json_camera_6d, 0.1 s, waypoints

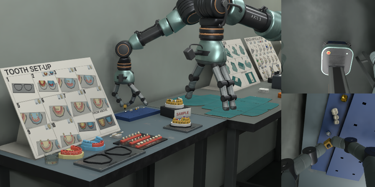R -70 43 1996, -1 98 20, 94 7 -34, 52, tips 0 -12 144, 12 12 144, -12 102 129. L 169 13 1173, -2 98 19, -56 -17 81, 126, tips 0 75 145, 12 -74 147, -12 -74 147. Base. Camera 1293, 2 -98 -19
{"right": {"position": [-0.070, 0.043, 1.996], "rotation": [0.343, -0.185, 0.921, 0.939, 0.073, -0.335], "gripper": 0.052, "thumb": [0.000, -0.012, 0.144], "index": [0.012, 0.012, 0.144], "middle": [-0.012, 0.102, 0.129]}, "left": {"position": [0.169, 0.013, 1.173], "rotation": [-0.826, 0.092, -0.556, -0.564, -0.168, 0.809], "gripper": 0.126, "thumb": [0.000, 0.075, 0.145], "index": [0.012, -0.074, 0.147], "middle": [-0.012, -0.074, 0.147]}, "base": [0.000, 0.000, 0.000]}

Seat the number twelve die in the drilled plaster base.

{"right": {"position": [-0.069, 0.044, 1.996], "rotation": [0.343, -0.186, 0.921, 0.939, 0.073, -0.335], "gripper": 0.037, "thumb": [0.000, -0.010, 0.144], "index": [0.012, 0.010, 0.144], "middle": [-0.012, 0.102, 0.129]}, "left": {"position": [0.169, 0.013, 1.172], "rotation": [-0.826, 0.091, -0.556, -0.563, -0.169, 0.809], "gripper": 0.126, "thumb": [0.000, 0.075, 0.145], "index": [0.012, -0.074, 0.147], "middle": [-0.012, -0.074, 0.147]}, "base": [0.000, 0.000, 0.000]}
